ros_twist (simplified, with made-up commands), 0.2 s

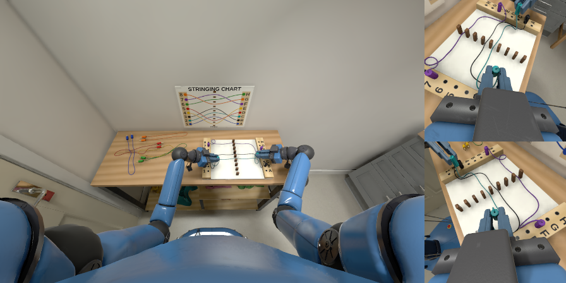R 534 -272 905, 32 76 -57, 92 -39 0, 15. L 511 -26 905, 25 -78 -58, -95 -31 0, 14. Base. Camera 105 -1 1597, 60 -1 -80, -1 -100 0

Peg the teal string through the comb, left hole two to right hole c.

right_twist: {linear: {x: -0.030, y: -0.152, z: -0.035}, angular: {x: 0.07, y: -0.02, z: 0.48}}
right_gripper: {position: 0.000}
left_twist: {linear: {x: -0.052, y: 0.154, z: -0.033}, angular: {x: -0.01, y: -0.01, z: -0.61}}
left_gripper: {position: 0.000}
cmd_vel: {linear: {x: 0.000, y: 0.000}, angular: {z: 0.00}}
